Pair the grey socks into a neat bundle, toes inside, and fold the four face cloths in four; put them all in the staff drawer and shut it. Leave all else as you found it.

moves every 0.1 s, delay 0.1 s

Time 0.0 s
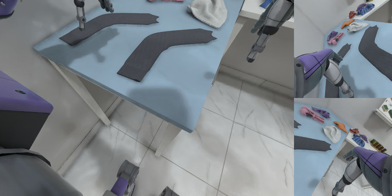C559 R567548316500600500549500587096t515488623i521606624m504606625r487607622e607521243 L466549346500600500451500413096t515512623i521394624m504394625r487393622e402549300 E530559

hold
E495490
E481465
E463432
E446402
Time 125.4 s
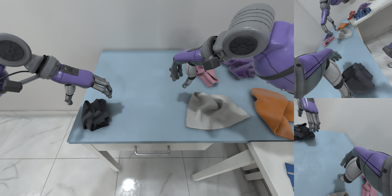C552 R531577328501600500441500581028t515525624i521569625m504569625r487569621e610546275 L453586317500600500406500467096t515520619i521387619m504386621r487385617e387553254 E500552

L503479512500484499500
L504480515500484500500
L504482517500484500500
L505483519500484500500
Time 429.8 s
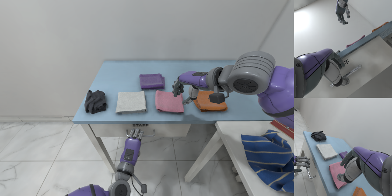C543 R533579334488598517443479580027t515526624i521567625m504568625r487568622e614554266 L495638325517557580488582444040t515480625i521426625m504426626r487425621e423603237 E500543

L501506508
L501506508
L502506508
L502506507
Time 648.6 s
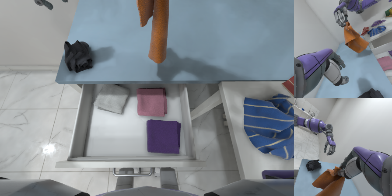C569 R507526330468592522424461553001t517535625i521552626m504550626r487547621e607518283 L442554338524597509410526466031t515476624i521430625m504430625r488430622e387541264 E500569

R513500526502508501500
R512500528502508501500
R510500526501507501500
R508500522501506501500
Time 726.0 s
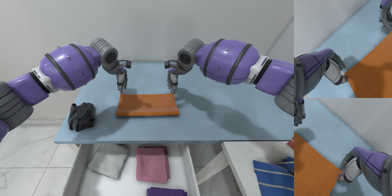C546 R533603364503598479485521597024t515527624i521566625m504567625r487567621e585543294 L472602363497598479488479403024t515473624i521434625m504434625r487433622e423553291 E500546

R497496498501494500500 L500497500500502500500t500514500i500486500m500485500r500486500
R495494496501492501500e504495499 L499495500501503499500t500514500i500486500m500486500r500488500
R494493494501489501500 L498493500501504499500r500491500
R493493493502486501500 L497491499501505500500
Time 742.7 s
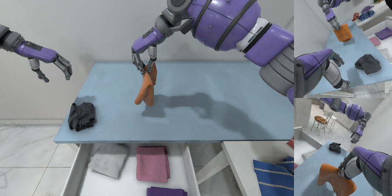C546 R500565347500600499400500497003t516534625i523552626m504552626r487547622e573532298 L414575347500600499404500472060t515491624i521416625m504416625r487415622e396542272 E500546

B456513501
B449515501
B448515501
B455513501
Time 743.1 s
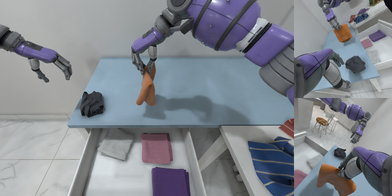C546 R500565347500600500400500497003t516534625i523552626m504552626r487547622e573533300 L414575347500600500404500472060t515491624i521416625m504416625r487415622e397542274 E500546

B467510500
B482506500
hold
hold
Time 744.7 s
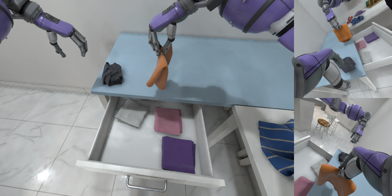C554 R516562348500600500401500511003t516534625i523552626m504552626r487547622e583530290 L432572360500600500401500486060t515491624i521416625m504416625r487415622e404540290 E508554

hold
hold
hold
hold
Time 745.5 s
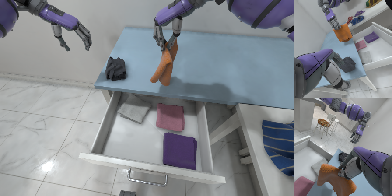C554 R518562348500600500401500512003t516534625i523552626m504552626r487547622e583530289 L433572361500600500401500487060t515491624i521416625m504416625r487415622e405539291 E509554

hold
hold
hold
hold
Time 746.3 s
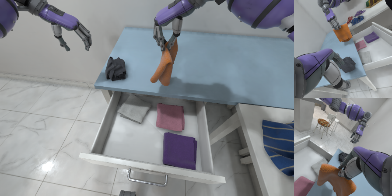C554 R518562348500600500401500512003t516534625i523552626m504552626r487547622e583530289 L433572361500600500401500487060t515491624i521416625m504416625r487415622e405539291 E509554

hold
hold
hold
hold
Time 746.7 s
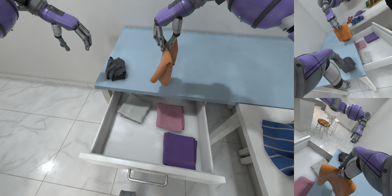C554 R518562348500600500401500512003t516534625i523552626m504552626r487547622e583530289 L433572361500600500401500487060t515491624i521416625m504416625r487415622e405539291 E509554

hold
hold
hold
hold
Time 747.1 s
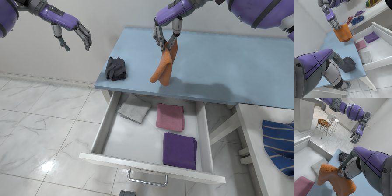C554 R518562348500600500401500512003t516534625i523552626m504552626r487547622e583530289 L433572361500600500401500487060t515491624i521416625m504416625r487415622e405539291 E509554

hold
hold
hold
hold
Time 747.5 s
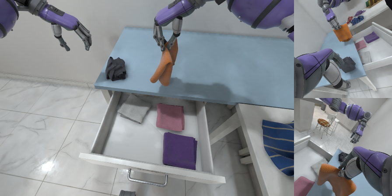C554 R518562348500600500401500512003t516534625i523552626m504552626r487547622e583530289 L433572361500600500401500487060t515491624i521416625m504416625r487415622e405539291 E509554

hold
hold
hold
R497500496
R493501492
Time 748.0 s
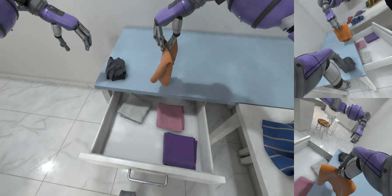C554 R518562347500600500401500512003t516534625i523552626m504552626r487547622e583530289 L433572361500600500401500487060t515491624i521416625m504416625r487415622e405539291 E509554

R489502487500500501500
R485502484
R482503481500500501500
R479504478500500501500
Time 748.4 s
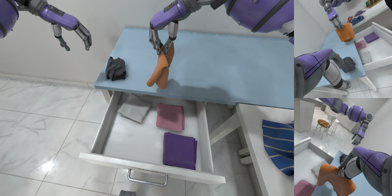C554 R512563341499600500401499512003t516534625i523552626m504552626r487547622e585531288 L433572361500600500401500487060t515491624i521416625m504416625r487415622e405539291 E509554

R478504478500500501500
R477505478500500501500e500501500
R476505478500500502500e500500500
R477504480
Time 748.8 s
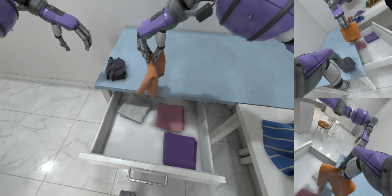C554 R502565332498600500401498513003t516534625i523552626m504552626r487547622e586532288 L433572361500600500401500487060t515491624i521416625m504416625r487415622e405539291 E509554

R476505480500500501500
R476506481500500502500
R475506482
R475506483
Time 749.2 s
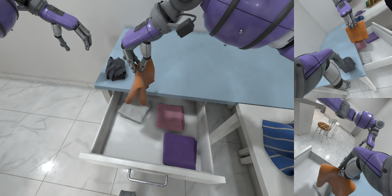C554 R492567323495600501401495513003t516534625i523552626m504552626r487547622e583533290 L433572361500600500401500487060t515491624i521416625m504416625r487415622e405539291 E509554

R474506483500500502500
R474506483
R474507483500500502500
R474507484500500502500e486501505
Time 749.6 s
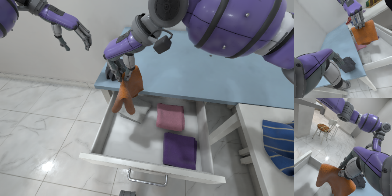C554 R481570316493600501401493513003t516535625i523552626m504552626r487547622e577535292 L433572361500600500401500487060t515491624i521416625m504416625r487415622e405539291 E509554

R473507485e485501505
R473508486501500502500e483502505
R473509487
R472509487500500502500
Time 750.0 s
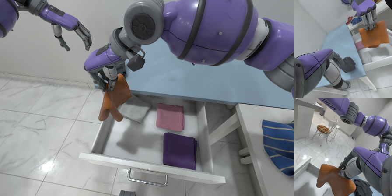C554 R469574309491600501401491513003t516535625i523552626m504552626r487547622e569536294 L433572361500600500401500487060t515491624i521416625m504416625r487415622e405539291 E509554

R472509488500500502500
R473510490
R472511492501500502500
R470511493
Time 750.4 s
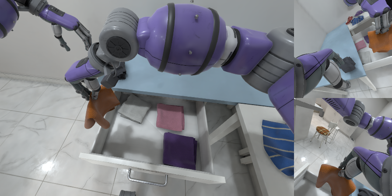C554 R457578304489599501401489513002t516535625i523552626m504552626r487547622e559539296 L433572361500600500401500487060t515491624i521416625m504416625r487415622e405539291 E509554

R469512493500500502500
R470514494500500502500e474507500
R475516496501500502500
R482518498501500502500
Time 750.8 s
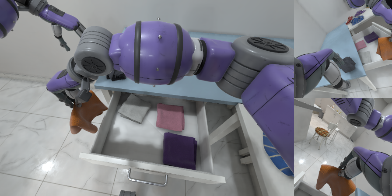C554 R444584302486599501402486513002t516535625i523552626m504552626r487547622e548542295 L433572361500600500401500487060t515491624i521416625m504416625r487415622e405539291 E509554

R490522499
R495525500
R498527501
R498526501
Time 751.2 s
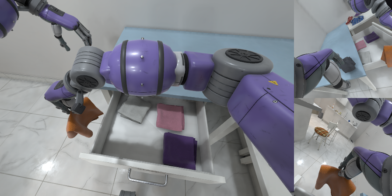C554 R439594301485599502402485512002t515535625i523552626m504552626r487547622e545549294 L433572361500600500401500487060t515491624i521416625m504416625r487415622e405539291 E509554

R499521500e499520494
R500515499e500519494
R500508500e500511496
hold
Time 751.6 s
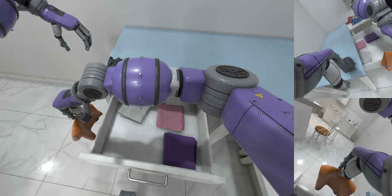C554 R439602301485599502402484512002t515535625i523552626m504552626r487547622e544556292 L433572361500600500401500487060t515491624i521416625m504416625r487415622e405539291 E509554

hold
hold
hold
hold
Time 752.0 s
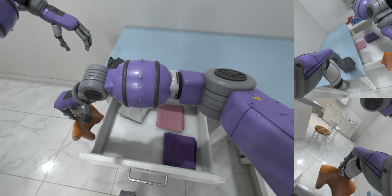C554 R439602301485599502402484513002t515535625i523552626m504552626r487547622e544556292 L433572361500600500401500487060t515491624i521416625m504416625r487415622e405539291 E509554

hold
hold
hold
hold
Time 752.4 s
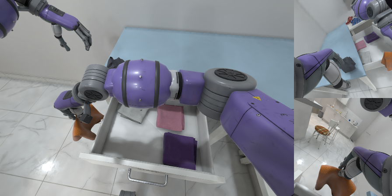C554 R439602301485599502402484513002t515535625i523552626m504552626r487547622e544556292 L433572361500600500401500487060t515491624i521416625m504416625r487415622e405539291 E509554

hold
hold
hold
hold
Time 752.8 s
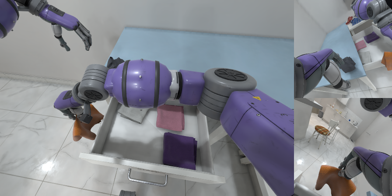C554 R439602301485599502402484513002t515535625i523552626m504552626r487547622e544556292 L433572361500600500401500487060t515491624i521416625m504416625r487415622e405539291 E509554

hold
R500504500
R501508500
R502512500
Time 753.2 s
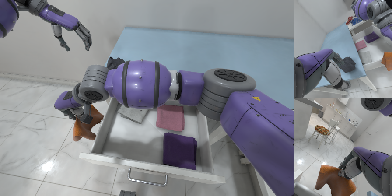C554 R439604301485599502402485513002t515535625i523552626m504552626r487547622e544557291 L433572361500600500401500487060t515491624i521416625m504416625r487415622e405539291 E509554

R502516500
R504518499e503516494
R506517499e505520492
R508515499e507516493
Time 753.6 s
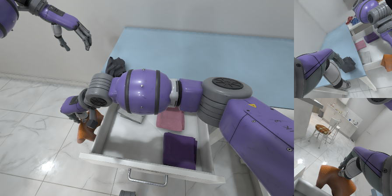C554 R441611301485599502402485513002t515535625i523552626m504552626r487547622e546563289 L433572361500600500401500487060t515491624i521416625m504416625r487415622e405539291 E509554

R509513498
R512510498
R515509498
R518507497
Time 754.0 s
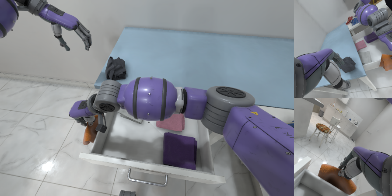C554 R446616301485599502402484513002t515535625i523552626m504552626r487547622e550566287 L433572361500600500401500487060t515491624i521416625m504416625r487415622e405539291 E509554

R521506496
R521505497
R521505497
R521505497
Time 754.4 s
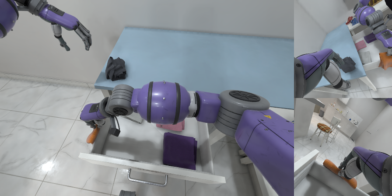C554 R455618299484599502402484513002t515535625i523552626m504552626r487547622e559568286 L433572361500600500401500487060t515491624i521416625m504416625r487415622e405539291 E509554

R521505497
R521504496
R521504496
R520505497e518497496
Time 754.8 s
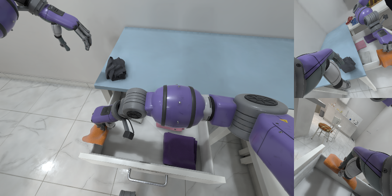C554 R464620298484599502402484513002t515535625i523552626m504552626r487547622e568569283 L433572361500600500401500487060t515491624i521416625m504416625r487415622e405539291 E509554

R517507498
R514509498
R511512498
R508514499
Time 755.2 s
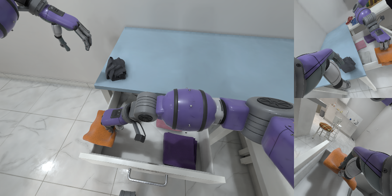C554 R470624297484599502402484513002t515535625i523552626m504552626r487547622e574569281 L433572361500600500401500487060t515491624i521416625m504416625r487415622e405539291 E509554

R506515499
R504513499
R503510499
hold
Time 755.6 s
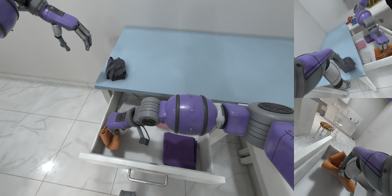C554 R472629296485599502402484512002t515535625i523552626m504552626r487547622e575571280 L433572361500600500401500487060t515491624i521416625m504416625r487415622e405539291 E509554

hold
R500500501
hold
hold
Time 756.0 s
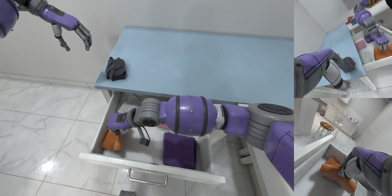C554 R472630297485599502402484513002t515535625i523552626m504552626r487547622e575571279 L433572361500600500401500487060t515491624i521416625m504416625r487415622e405539291 E509554

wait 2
R501502500
R503504500
R505508499
R507510499
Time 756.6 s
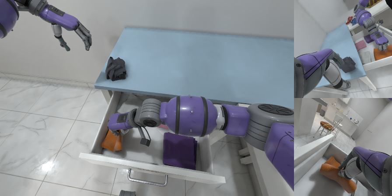C554 R473631297485599502402484513002t515535625i523552626m504552626r487547622e576572279 L433572361500600500401500487060t515491624i521416625m504416625r487415622e405539291 E509554

R508512499
R509513498
R510513498
R511512498
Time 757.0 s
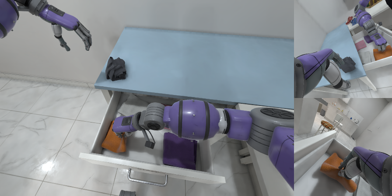C554 R477637296485599502402484513002t515535625i523552626m504552626r487547622e578573277 L433572361500600500401500487060t515491624i521416625m504416625r487415622e405539291 E509554

R512512498
R512512498
R513511498
R513509498
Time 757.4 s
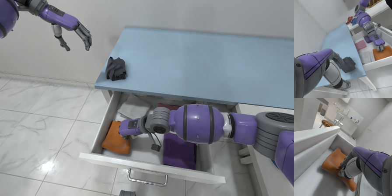C554 R483642295485599502402484513002t515535625i523552626m504552626r487547622e581574274 L433572361500600500401500487060t515491624i521416625m504416625r487415622e405539291 E509554

R513507498
R511505498e508496499
R509504499
R507502500500500500500
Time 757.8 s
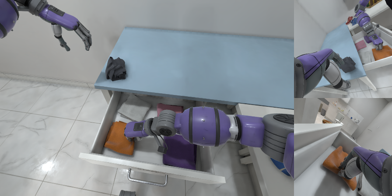C554 R487644294484599502402484513002t515535625i523552626m504552626r487547622e585573273 L433572361500600500401500487060t515491624i521416625m504416625r487415622e405539291 E509554

hold
hold
R500501500
hold
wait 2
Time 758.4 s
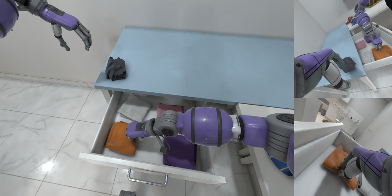C554 R488644294484599502402484513002t515535625i523552626m504552626r487547622e585572273 L433572361500600500401500487060t515491624i521416625m504416625r487415622e405539291 E509554

R501500500t503532485i497481491m500490494r500502500
R502500499t501516494i498498499m500501498r499511501
R503500499t500496499i499511499m500515500r500519500
R503500499t501488500i501514500m501512500r500519500
R504500499t501486500i500517499m501514499r501513499
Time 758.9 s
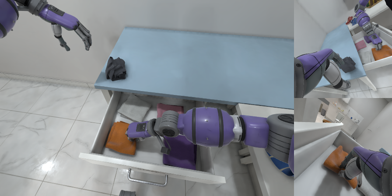C554 R489644294484599502402484513015t515532624i521561626m504563626r487564622e586572273 L433572361500600500401500487060t515491624i521416625m504416625r487415622e405539291 E509554

R504500499i500510499m501508499
R504499499t500497500i500503499m500504500
R504498500t500501500
R504498500i500498500m500499500
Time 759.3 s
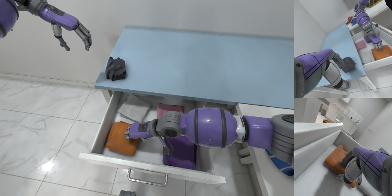C554 R491644294484599502402484513032t515523624i521570625m504570625r488570621e588572272 L433572361500600500401500487060t515491624i521416625m504416625r487415622e405539291 E509554

R503499499
R502499499
R502499500
hold
